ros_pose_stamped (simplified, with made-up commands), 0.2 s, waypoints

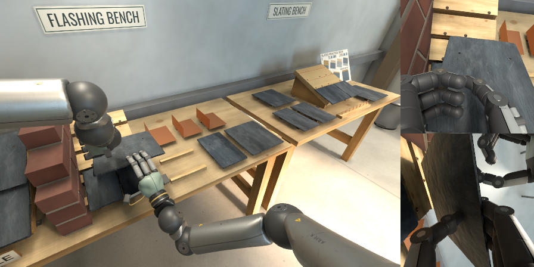R 653 118 220, 80 44 41, -34 -23 91, 0, tips 0 -13 142, 23 5 146, 0 5 146, -23 4 146. L 670 197 273, 67 22 -71, 33 -94 3, 0, tips 0 0 145, 23 -11 108, 0 -11 108, -23 -11 108. Base. Head -10 35. Camera 143 -14 666, 80 -15 -58, -18 -98 0
right_pose: {position: {x: 0.6528, y: 0.1176, z: 0.2199}, orientation: {x: 0.285, y: 0.460, z: 0.732, w: 0.414}}
right_gripper: {position: 0.0003}
right_thumb: {thumb_x: 0.0000, thumb_y: -0.0134, thumb_z: 0.1420}
right_index: {index_x: 0.0230, index_y: 0.0048, index_z: 0.1462}
right_middle: {middle_x: 0.0000, middle_y: 0.0046, middle_z: 0.1460}
right_ring: {ring_x: -0.0230, ring_y: 0.0043, ring_z: 0.1457}
left_pose: {position: {x: 0.6697, y: 0.1965, z: 0.2730}, orientation: {x: -0.911, y: -0.160, z: -0.377, w: 0.052}}
left_gripper: {position: 0.0000}
left_thumb: {thumb_x: 0.0000, thumb_y: 0.0004, thumb_z: 0.1448}
left_index: {index_x: 0.0230, index_y: -0.0110, index_z: 0.1084}
left_middle: {middle_x: 0.0000, middle_y: -0.0110, middle_z: 0.1085}
left_ring: {ring_x: -0.0230, ring_y: -0.0110, ring_z: 0.1084}
base: {forward: 0.0000, left: 0.0000, turn_left: 0.000}
head: {pan: -0.179, tilt: 0.619}

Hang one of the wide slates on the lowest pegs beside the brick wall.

right_pose: {position: {x: 0.6403, y: 0.1505, z: 0.2159}, orientation: {x: 0.280, y: 0.453, z: 0.738, w: 0.416}}
right_gripper: {position: 0.0000}
right_thumb: {thumb_x: 0.0000, thumb_y: 0.0002, thumb_z: 0.1379}
right_index: {index_x: 0.0230, index_y: -0.0102, index_z: 0.1372}
right_middle: {middle_x: 0.0000, middle_y: -0.0087, middle_z: 0.1385}
right_ring: {ring_x: -0.0230, ring_y: -0.0077, ring_z: 0.1397}
left_pose: {position: {x: 0.6694, y: 0.1961, z: 0.2731}, orientation: {x: -0.911, y: -0.160, z: -0.377, w: 0.053}}
left_thumb: {thumb_x: 0.0000, thumb_y: 0.0006, thumb_z: 0.1450}
left_index: {index_x: 0.0230, index_y: -0.0110, index_z: 0.1089}
left_ring: {ring_x: -0.0230, ring_y: -0.0110, ring_z: 0.1089}
base: {forward: 0.0001, left: -0.0001, turn_left: 0.000}
head: {pan: -0.178, tilt: 0.620}
